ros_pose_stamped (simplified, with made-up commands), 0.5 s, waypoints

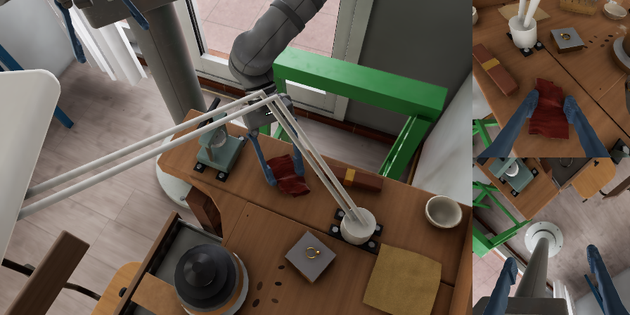R 327 -94 241, 0 0 -100, 20 -98 0, 124. L 638 137 22, 68 -3 -73, -5 -100 0, 47. Camera 952 -9 731, -48 8 -87, 36 93 -11
right_pose: {position: {x: 0.3268, y: -0.0939, z: 0.2414}, orientation: {x: -0.995, y: -0.099, z: 0.000, w: 0.001}}
right_gripper: {position: 0.1240}
left_pose: {position: {x: 0.6381, y: 0.1370, z: 0.0219}, orientation: {x: 0.930, y: -0.021, z: 0.368, w: 0.009}}
left_gripper: {position: 0.0469}

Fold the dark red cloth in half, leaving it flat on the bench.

right_pose: {position: {x: 0.3269, y: -0.0939, z: 0.2414}, orientation: {x: -0.995, y: -0.099, z: 0.000, w: 0.001}}
left_pose: {position: {x: 0.6416, y: 0.1396, z: 0.0470}, orientation: {x: 0.939, y: 0.007, z: 0.332, w: 0.087}}
left_gripper: {position: 0.0662}
